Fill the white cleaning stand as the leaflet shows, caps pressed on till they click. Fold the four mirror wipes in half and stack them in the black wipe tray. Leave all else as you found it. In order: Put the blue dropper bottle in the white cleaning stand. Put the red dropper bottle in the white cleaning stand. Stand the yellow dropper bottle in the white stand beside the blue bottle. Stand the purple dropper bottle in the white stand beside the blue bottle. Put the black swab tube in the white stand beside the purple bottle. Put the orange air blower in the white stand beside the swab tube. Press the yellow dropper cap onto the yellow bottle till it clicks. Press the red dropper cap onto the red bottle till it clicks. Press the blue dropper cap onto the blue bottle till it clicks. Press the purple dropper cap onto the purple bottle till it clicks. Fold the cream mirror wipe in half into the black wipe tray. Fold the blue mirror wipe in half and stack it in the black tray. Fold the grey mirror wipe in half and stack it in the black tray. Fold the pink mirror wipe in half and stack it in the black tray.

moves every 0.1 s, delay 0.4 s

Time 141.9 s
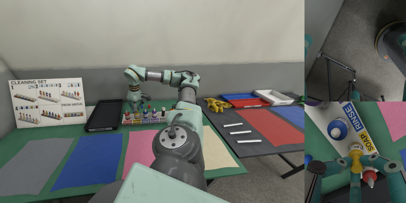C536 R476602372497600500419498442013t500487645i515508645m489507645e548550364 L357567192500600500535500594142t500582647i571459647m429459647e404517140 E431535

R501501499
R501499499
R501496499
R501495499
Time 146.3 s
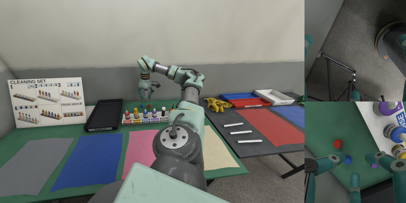C536 R493598400499600499419499442038t500473647i523514647m477513647e552549362 L357566192500600500535500594142t500582647i571459647m429459647e404516140 E431535

R501517500
R501509499
hold
hold
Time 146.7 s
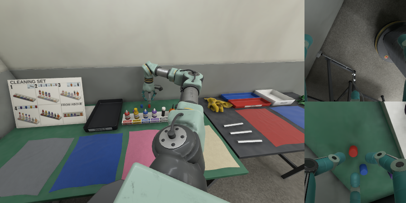C536 R497609407500600499419499442038t500473647i523514647m477513647e551549362 L357566192500600500535500594142t500582647i571459647m429459647e404516140 E431535

hold
R501501499
R500504499t500504499i495497498m505497498
R501508499t500503500i498499500m502499500
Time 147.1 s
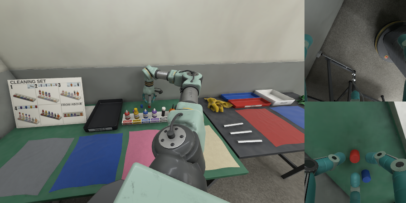C536 R497613407500600500419500442038t500473647i523514647m477513647e551550362 L357566192500600500535500594142t500582647i571459647m429459647e404517140 E431535

R500510499t500505499i494496498m506496498
R501511499t500499501i501500501m499501501
R500511499t500499501
R501509499
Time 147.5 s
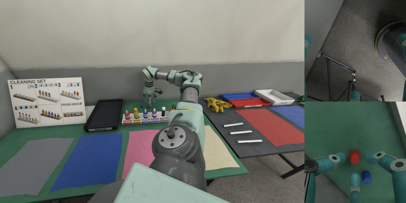C536 R497615407500600500419500442032t500476646i521512646m480512646e551550362 L357566192500600500535500594142t500582647i571459647m429459647e404517140 E431535

R500506499
hold
hold
hold
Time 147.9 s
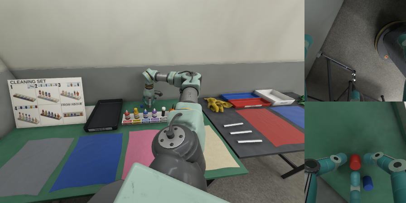C536 R497619407500600500419500442033t500475647i521512646m479512646e551550363 L357566192500600500535500594142t500582647i571459647m429459647e404517140 E431535

Rt500506499i496498500m503498500
Rm504497500
Rt500506500i496498500m504497500
Rt500504500i496497500m504497500
Rt500504500i496497500m504498500
